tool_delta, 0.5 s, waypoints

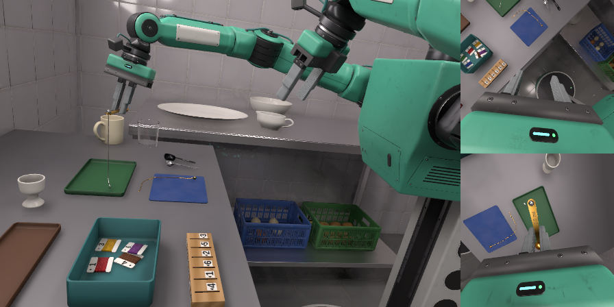R -264 171 778, -22 96 -16, -97 -20 10, 10. L 139 61 629, -30 90 32, 72 -1 70, 60. Camera 376, 4 31 95, 99 -13 0

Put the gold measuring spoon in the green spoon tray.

R479481596501502497498 L500500500501499501500
